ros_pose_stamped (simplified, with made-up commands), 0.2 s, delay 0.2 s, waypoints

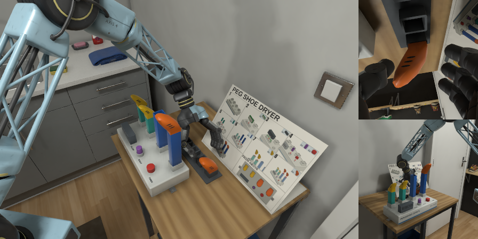R 561 -429 114, -40 -42 -82, 53 -83 17, 73, tips 0 -49 176, 30 47 178, 0 47 178, -30 46 178. Base. Camera -33 -448 753, 75 15 -64, 17 -99 -3
pose: {position: {x: 0.5607, y: -0.4287, z: 0.1135}, orientation: {x: 0.921, y: 0.244, z: -0.259, w: 0.159}}
gripper: {position: 0.0725}
thumb: {thumb_x: 0.0000, thumb_y: -0.0492, thumb_z: 0.1759}
index: {index_x: 0.0303, index_y: 0.0472, index_z: 0.1785}
middle: {middle_x: 0.0000, middle_y: 0.0466, middle_z: 0.1780}
ring: {ring_x: -0.0303, ring_y: 0.0462, ring_z: 0.1780}
base: {forward: 0.0000, left: 0.0000, turn_left: 0.000}

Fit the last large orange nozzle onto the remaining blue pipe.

pose: {position: {x: 0.5356, y: -0.4533, z: 0.0646}, orientation: {x: 0.921, y: 0.245, z: -0.256, w: 0.162}}
gripper: {position: 0.0724}
thumb: {thumb_x: 0.0000, thumb_y: -0.0499, thumb_z: 0.1753}
index: {index_x: 0.0303, index_y: 0.0468, index_z: 0.1785}
middle: {middle_x: 0.0000, middle_y: 0.0473, middle_z: 0.1785}
ring: {ring_x: -0.0303, ring_y: 0.0462, ring_z: 0.1785}
base: {forward: 0.0001, left: 0.0004, turn_left: 0.001}
